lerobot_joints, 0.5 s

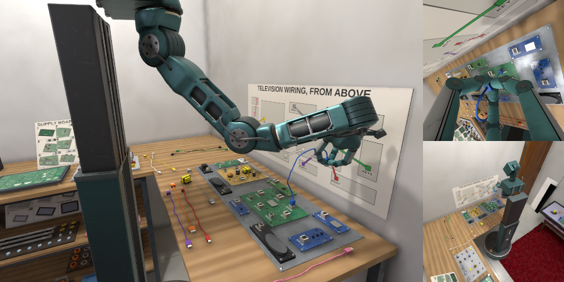R joints 37 40 72 67 -98 128, 585 -154 1022, 10 46 -88, -73 -57 -38, 7, tips 0 -15 151, 3 2 148, -14 8 152. Torso joints 741. Base. Camera 97 -704 1294, 19 94 -28, 98 -22 -5
{"j1.pos": 36.8, "j2.pos": 40.2, "j3.pos": 72.2, "j4.pos": 66.9, "j5.pos": -98.3, "j6.pos": 127.9, "grip.pos": 4, "thumb_x.pos": 0.0, "thumb_y.pos": -14.6, "thumb_z.pos": 151.1, "index_x.pos": 3.2, "index_y.pos": 1.9, "index_z.pos": 148.5, "middle_x.pos": -14.2, "middle_y.pos": 8.2, "middle_z.pos": 151.6, "t1.pos": 741.2, "forward.pos": 0.0, "left.pos": 0.0, "turn_left.pos": 0.0}

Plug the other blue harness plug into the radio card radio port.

{"j1.pos": 36.8, "j2.pos": 40.4, "j3.pos": 72.2, "j4.pos": 66.9, "j5.pos": -98.3, "j6.pos": 128.0, "grip.pos": 0, "thumb_x.pos": 0.0, "thumb_y.pos": 3.9, "thumb_z.pos": 140.5, "index_x.pos": 3.2, "index_y.pos": 2.0, "index_z.pos": 148.2, "middle_x.pos": 10.5, "middle_y.pos": -6.6, "middle_z.pos": 134.7, "t1.pos": 690.5, "forward.pos": -0.1, "left.pos": 0.1, "turn_left.pos": 0.0}
